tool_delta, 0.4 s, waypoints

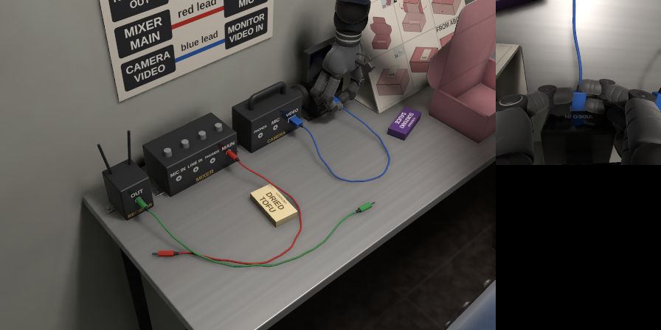R 223 863 1156, -4 100 -6, -78 -7 -62, 11, tips 0 -18 158, 15 11 160, -15 20 159. Base. Camera 903, 0 68 73, 100 0 0

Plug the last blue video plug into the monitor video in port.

R502500500500500501489t500514492i500488493m500491496 B500500501
